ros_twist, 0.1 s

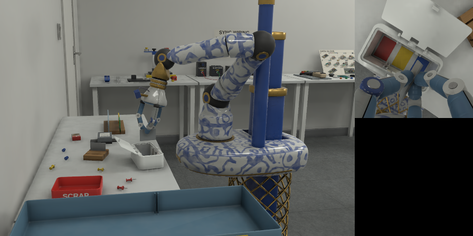R 373 156 115, 27 7 -96, 11 -99 -4, 0, tips 0 -9 147, 6 5 146, -6 5 146. Base. Camera 594 1426 451, -25 -94 -22, -97 25 1

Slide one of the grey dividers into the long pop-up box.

twist: {linear: {x: 0.020, y: -0.007, z: -0.050}, angular: {x: 0.03, y: 0.02, z: -0.04}}
gripper: {position: 0.000}
thumb: {thumb_x: 0.000, thumb_y: 0.000, thumb_z: 0.000}
index: {index_x: 0.000, index_y: 0.000, index_z: 0.000}
middle: {middle_x: 0.000, middle_y: 0.000, middle_z: 0.000}
cmd_vel: {linear: {x: 0.000, y: 0.000}, angular: {z: 0.00}}
